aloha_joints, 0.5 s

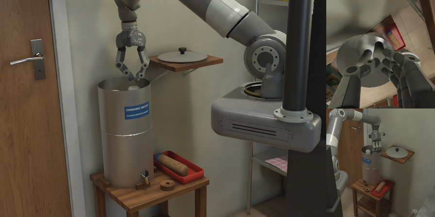R joints -11 49 -47 79 12 80 88, 662 -198 922, -4 -2 -100, -87 -50 4, 5, tips 0 -14 175, 30 13 178, 0 15 179, -30 13 178. Torso joints 707. Base. Camera -351 1169 1356, 51 -80 -32, -84 -53 -3
[-0.189, 0.861, -0.813, 1.387, 0.203, 1.398, 1.538, 0.04, 0.000, -0.014, 0.175, 0.030, 0.013, 0.178, 0.000, 0.015, 0.179, -0.030, 0.013, 0.178, 0.707, 0.000, 0.000, 0.000]

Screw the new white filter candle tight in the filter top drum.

[-0.069, 0.741, -0.568, 1.427, 0.026, 1.265, 0.713, 0.04, 0.000, -0.015, 0.176, 0.030, 0.013, 0.178, 0.000, 0.014, 0.179, -0.030, 0.013, 0.179, 0.707, 0.000, 0.000, 0.000]
